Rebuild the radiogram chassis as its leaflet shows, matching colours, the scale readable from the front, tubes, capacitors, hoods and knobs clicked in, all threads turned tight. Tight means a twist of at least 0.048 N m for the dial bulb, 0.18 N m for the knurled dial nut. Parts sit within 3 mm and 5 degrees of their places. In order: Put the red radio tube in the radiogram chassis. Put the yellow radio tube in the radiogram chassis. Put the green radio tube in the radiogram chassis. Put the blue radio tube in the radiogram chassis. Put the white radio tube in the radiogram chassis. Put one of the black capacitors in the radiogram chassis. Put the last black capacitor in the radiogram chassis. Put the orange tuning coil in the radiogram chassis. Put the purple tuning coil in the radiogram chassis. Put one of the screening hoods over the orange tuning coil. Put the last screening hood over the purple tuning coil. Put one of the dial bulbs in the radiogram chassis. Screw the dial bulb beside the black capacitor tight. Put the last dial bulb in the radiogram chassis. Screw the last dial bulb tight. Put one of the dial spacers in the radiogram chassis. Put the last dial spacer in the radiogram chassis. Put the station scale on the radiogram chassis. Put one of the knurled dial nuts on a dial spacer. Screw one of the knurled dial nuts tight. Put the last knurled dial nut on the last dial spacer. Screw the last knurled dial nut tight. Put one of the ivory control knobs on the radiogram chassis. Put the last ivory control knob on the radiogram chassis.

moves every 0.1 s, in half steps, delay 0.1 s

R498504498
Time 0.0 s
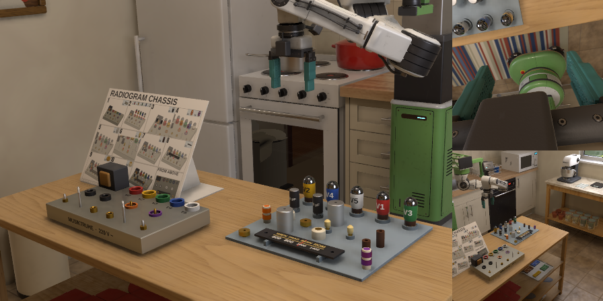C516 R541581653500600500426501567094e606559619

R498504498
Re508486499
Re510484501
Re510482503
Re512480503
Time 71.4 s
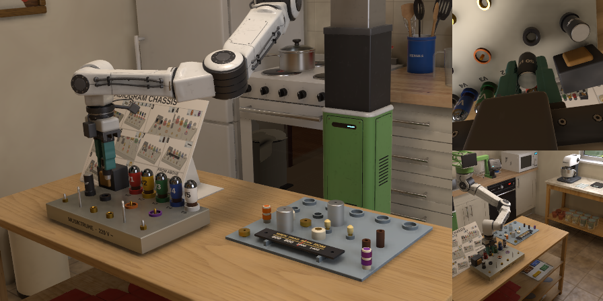C516 R418627643501600500439500579024e497566619

R494536496
hold
hold
hold
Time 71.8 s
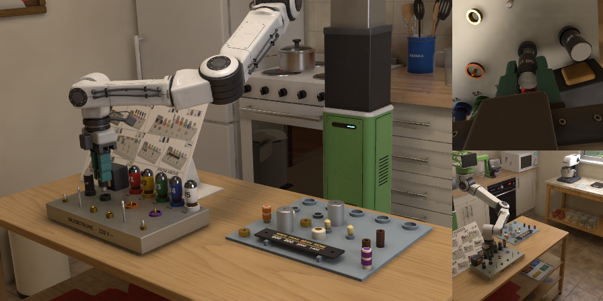C516 R417631643500600500439500580024e497568620

hold
R500512500
R500524500
R500528502
R500524500
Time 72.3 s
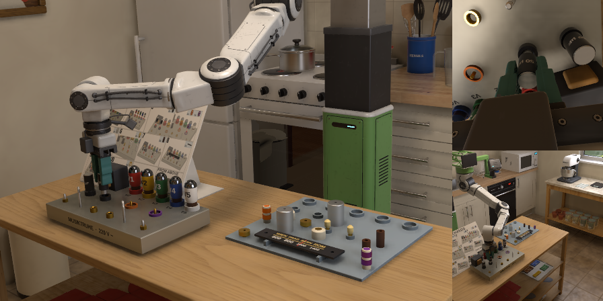C516 R417634643500600500439500580024e497569621

R502524500
R502528500
R502534500
R502534500e500506502
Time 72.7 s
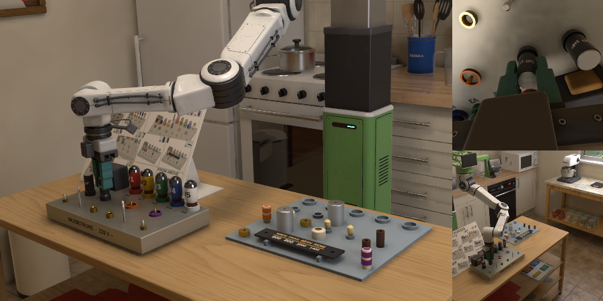C516 R418636643500600500440500580024e497570622

R502534500
R502526500
R502518500
R500510498
R500502498
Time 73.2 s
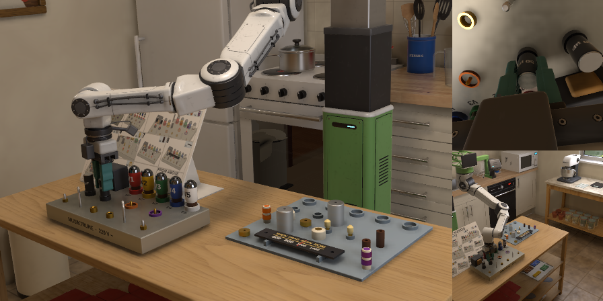C516 R418637643500600500440500580024e497570621

R500496498
hold
hold
R500502500
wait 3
R500498500500500500510
R500496498500502500500
hold
hold
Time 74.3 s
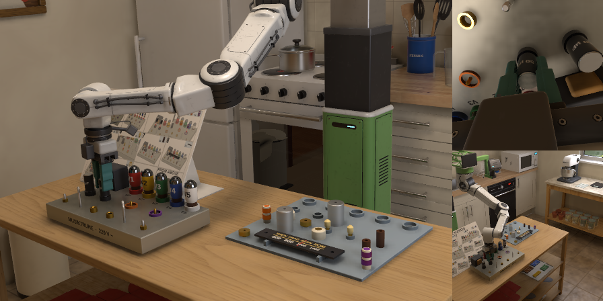C516 R418637643500600500440500580024e497570621

R500496500
R500498502
R500478502
R502454500
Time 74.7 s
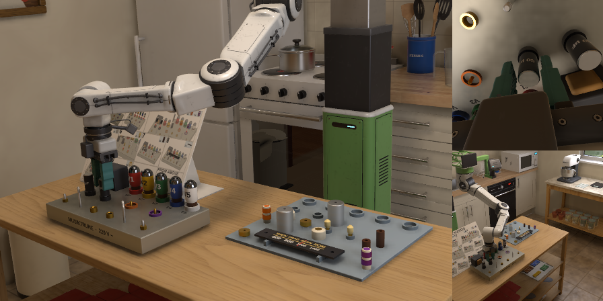C516 R417636643500600500440500580034e497569621

R514440495500498500500
R530438492
R563448484e554478464
R594460474500498498500e585484458
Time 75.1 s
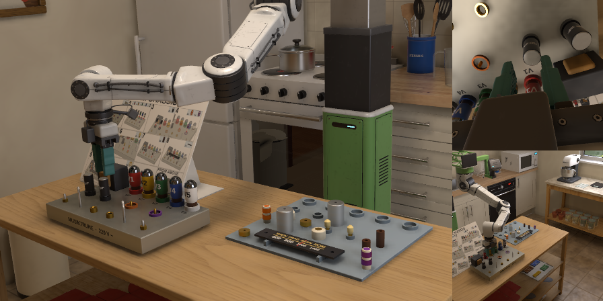C516 R422623642500600500440500580034e503565616

R616476466500496498500e610494461
R622488466e620502470
R626498466500498500500e627506480
R626502464500496500500e632504489
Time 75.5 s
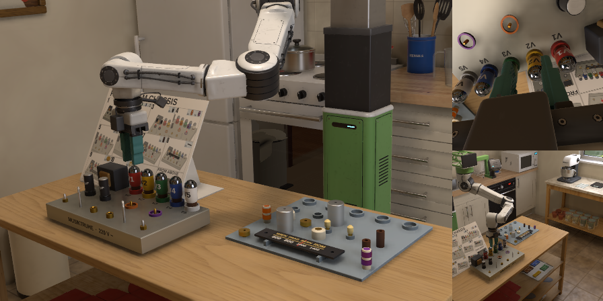C516 R445618635500600500438500578034e527565609

R626510464e632502499
R626514466502498498500e633500509
R624518466502498498500e634498519
R624520466500496498500e634496531
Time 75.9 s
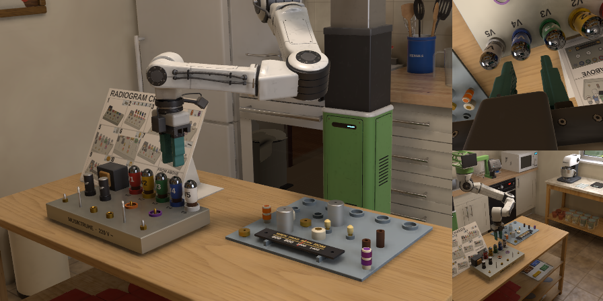C516 R471620627499600500437500577034e555566611

R624526464e631494542
R622532466500498500500e628490550
R620536466500496500500e620488558
R618542466e608486563
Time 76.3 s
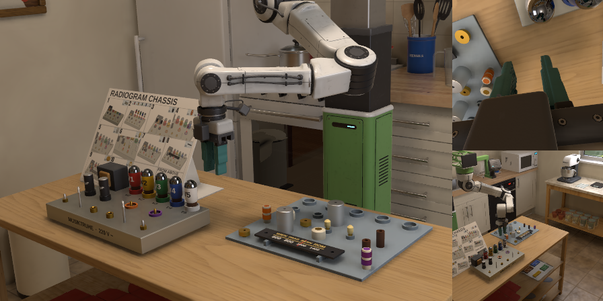C516 R496625620499600500435500576034e582565621

R608552469500498498500
R594558474500498498500
R563556482
R535548490
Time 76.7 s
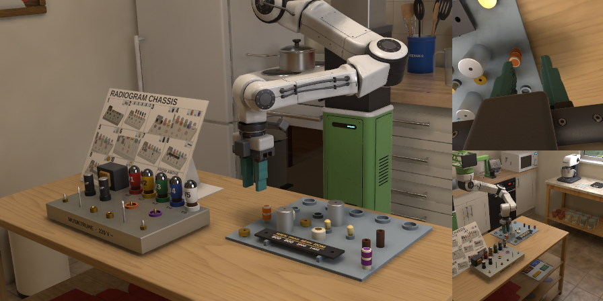C516 R517635614500600500433500574034e597564633

R512532495
R504512500
R500502500
hold
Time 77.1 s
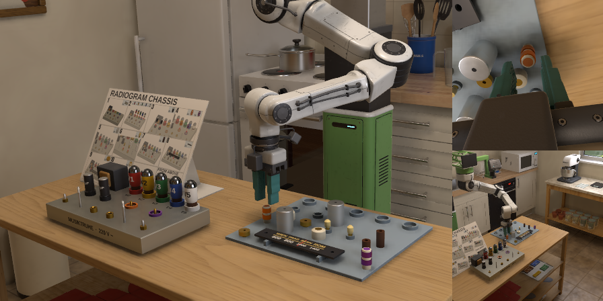C516 R520640613500600500433500575034e598566635

hold
R498520500e494500502
R498536498
R498546500
